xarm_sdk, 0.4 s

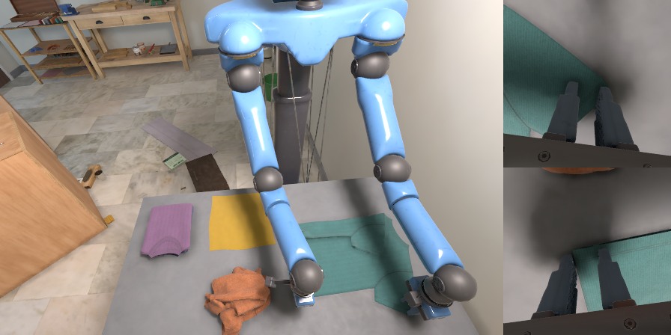R 646 -107 824, -9 0 -100, -100 -3 9, 26. L 708 216 826, -1 0 -100, 100 3 -1, 22. Base. Camera 847 -215 1643, -68 0 -73, 7 100 -6
right.set_servo_cartesian([646.1, -107.0, 823.6, 174.9, 0.2, -88.0])
right.set_gripper_position(239)
left.set_servo_cartesian([708.0, 215.9, 826.4, -179.6, 0.2, 91.9])
left.set_gripper_position(197)
base.move(0.0, 0.0, 0.0)

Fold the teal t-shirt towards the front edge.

right.set_servo_cartesian([647.6, -107.7, 820.0, 175.1, 0.2, -88.0])
left.set_servo_cartesian([715.3, 215.8, 820.9, -180.0, 0.2, 91.9])
base.move(0.1, 0.1, 0.0)
